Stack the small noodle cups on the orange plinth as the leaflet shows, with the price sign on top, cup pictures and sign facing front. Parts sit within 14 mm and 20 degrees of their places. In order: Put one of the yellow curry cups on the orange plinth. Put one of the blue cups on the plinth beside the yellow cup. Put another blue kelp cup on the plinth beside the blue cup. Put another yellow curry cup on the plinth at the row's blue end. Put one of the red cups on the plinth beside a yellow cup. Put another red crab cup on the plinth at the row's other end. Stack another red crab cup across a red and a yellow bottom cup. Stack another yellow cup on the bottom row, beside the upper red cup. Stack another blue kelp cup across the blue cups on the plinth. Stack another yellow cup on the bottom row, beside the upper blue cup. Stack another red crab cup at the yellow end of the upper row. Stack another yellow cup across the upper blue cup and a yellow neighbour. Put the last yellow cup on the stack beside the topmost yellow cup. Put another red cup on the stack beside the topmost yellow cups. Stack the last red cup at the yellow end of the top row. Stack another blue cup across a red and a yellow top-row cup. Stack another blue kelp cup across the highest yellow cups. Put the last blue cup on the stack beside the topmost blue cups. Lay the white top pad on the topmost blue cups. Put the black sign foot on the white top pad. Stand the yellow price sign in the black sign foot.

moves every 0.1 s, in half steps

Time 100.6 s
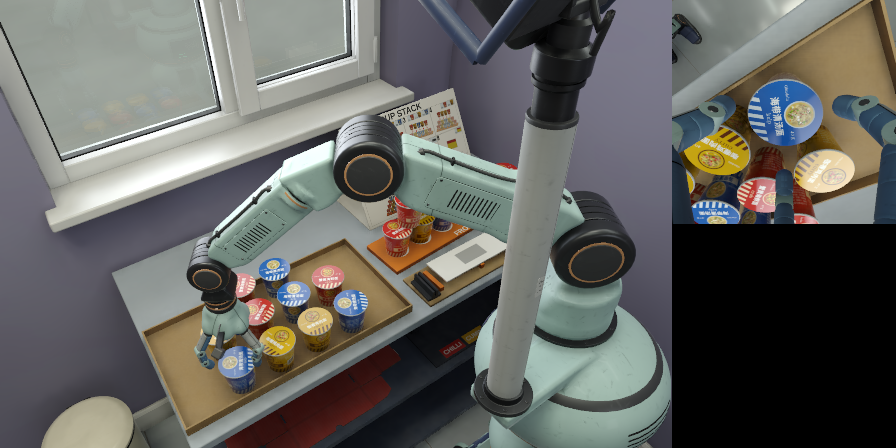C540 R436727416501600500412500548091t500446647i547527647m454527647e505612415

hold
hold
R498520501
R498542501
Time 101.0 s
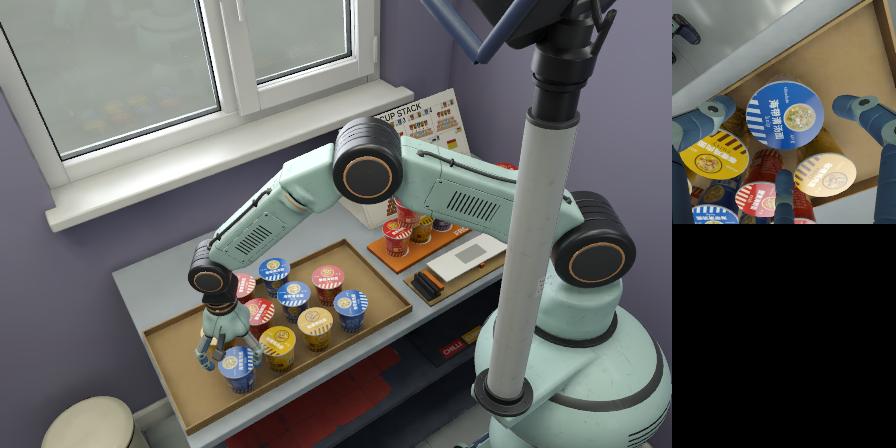C540 R436731416500600500412500548091t500446647i547527647m454527647e504613415

R500548500
R500540500
R500532500
R500524500
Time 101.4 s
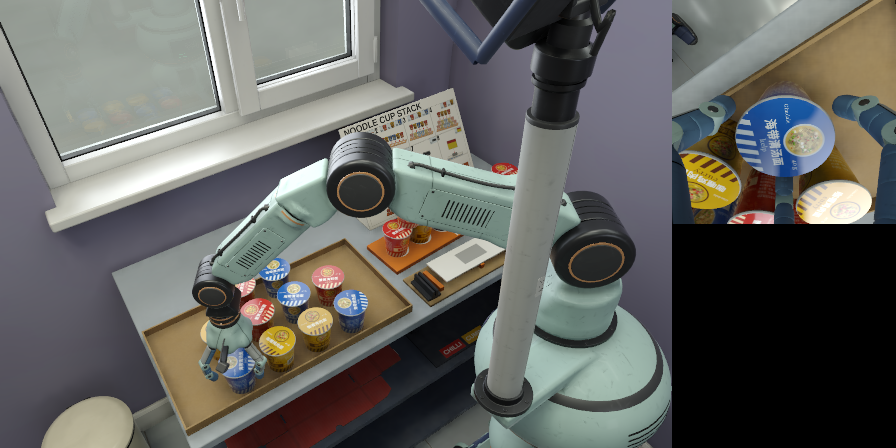C540 R436739416501600500412500548091t500446647i547527647m454527647e502619415

R500512500
hold
hold
Rt500505500i496498500m504497500
hold
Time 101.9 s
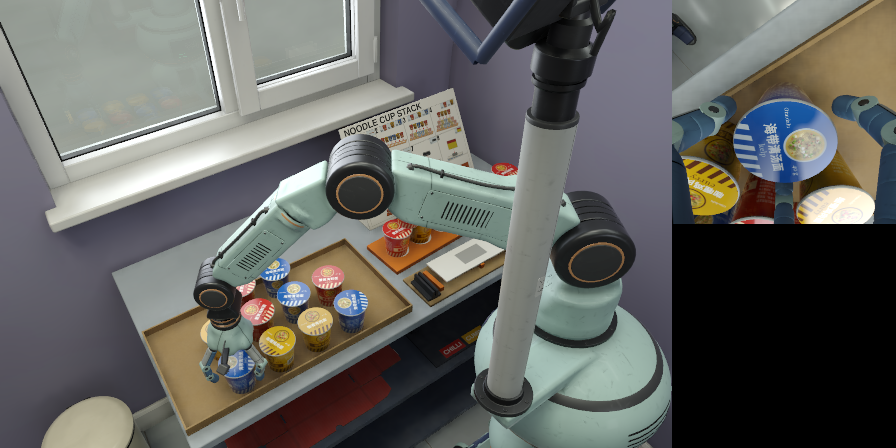C540 R436740416500600500412500548088t500448647i545526647m455526647e501620415

Rt500505500i496498500m504497500
Rt500505500i496498500m504498500
Rt500505500i496498500m504498500
Rt500505500i496497500m504498500
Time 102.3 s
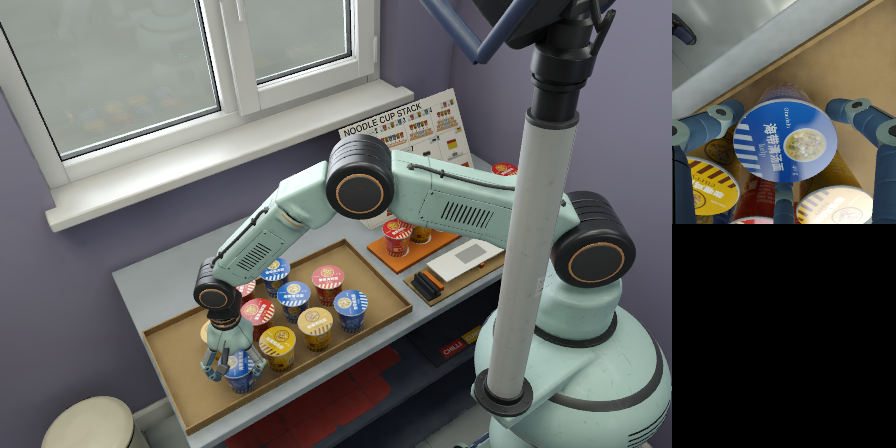C540 R436740416500600500412500548077t500455647i541524647m460523647e501620415

Rt500505500i496497500m504498500
Rt500505500i496497500m504498500
Rt500501500i499500500m504497500
Rm504497500
Rt500504499i495497499m504497499
Rt500509498i490494498m508495498
R500496500t500513497i485491497m513493497
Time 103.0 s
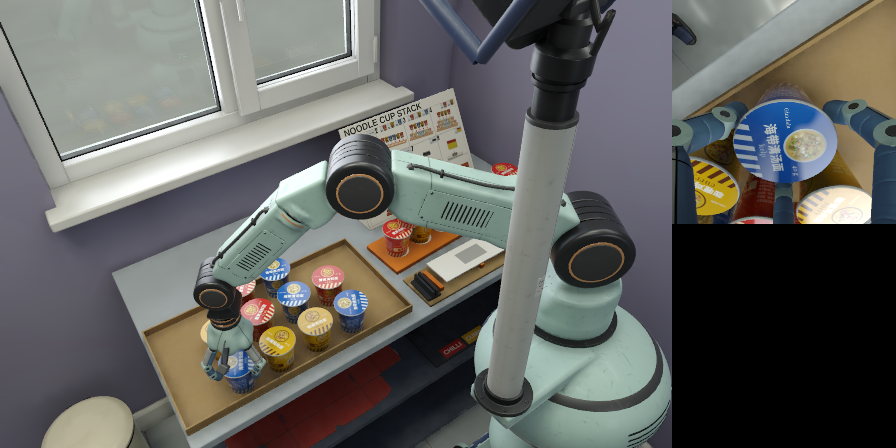C540 R436740416500600500412500548070t500458647i539522647m463521647e501620415

R500470500
R500442500t500511498
R500422500i487491497
R501418502
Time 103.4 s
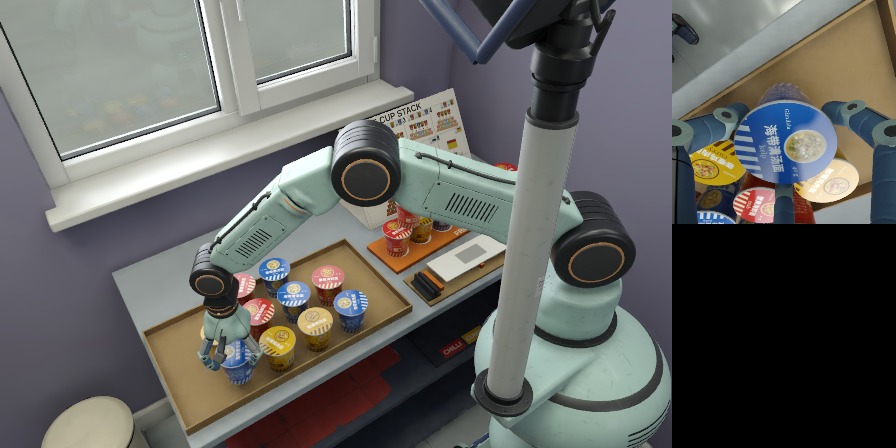C540 R436729416500600500412500548068t500459646i538522646m464521646e504612415

R512428511500502500500
R524442521500504500500
R539456538500506500500
R552464553499508498500
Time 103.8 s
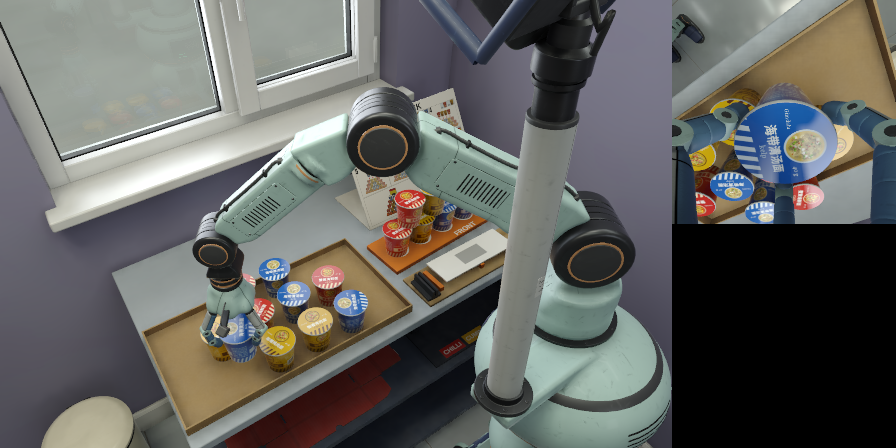C540 R441715420499600500414499550068t500459646i538522646m464521646e511600417

R567470567499510498500
R577474576502514499500
R588478582502518499500
R592478587500520497500
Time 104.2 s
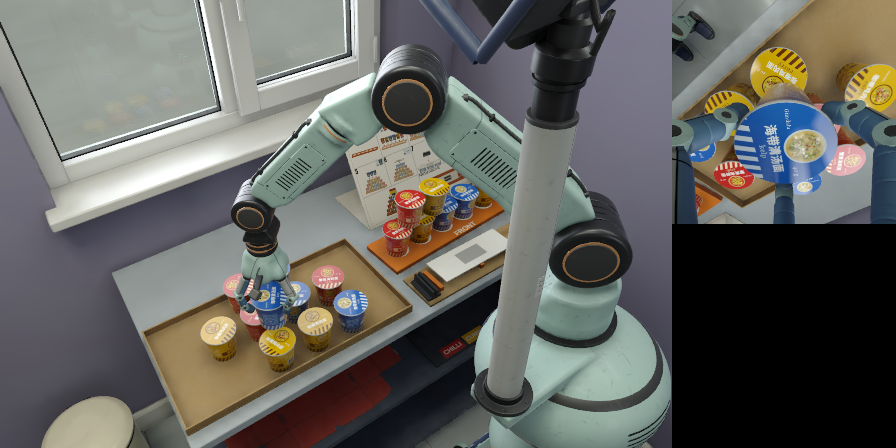C540 R458710437499600500419499559068t500459646i538522646m464521646e521588426

R592478590499520498500
R591478588500522500500
R594478588502524499500
R594476588500526497500
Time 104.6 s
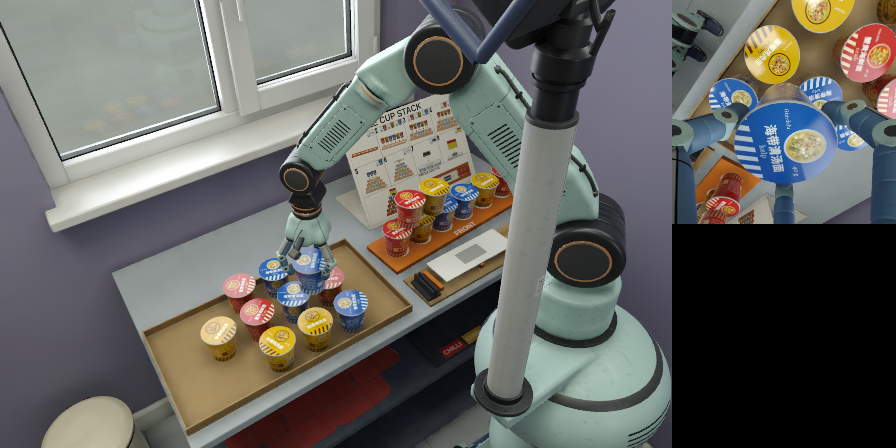C540 R478705456499600500431499572068t500459646i538522646m464521646e535579435

R591478588500526497500
R592478590502526499500
R592478590502526499500
R593478591500528497500
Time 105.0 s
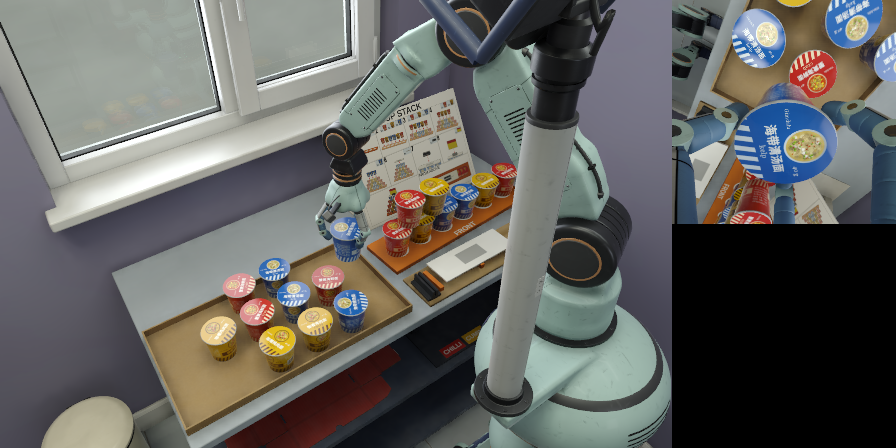C540 R499700476499600500446500584068t500459646i538522646m464521646e548573442

R593478591500528497500
R592478590502526499500
R592480590502526499500
R592484590500526497500
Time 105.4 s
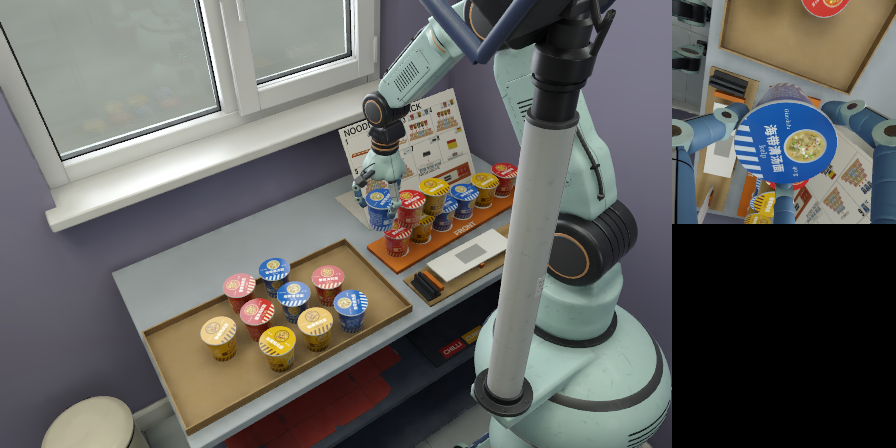C540 R519695496499600499465500594068t500459646i538522646m464521646e559571448

R592488592500526497500
R592492592502526499500
R593496591502524499500
R595498593502522499500
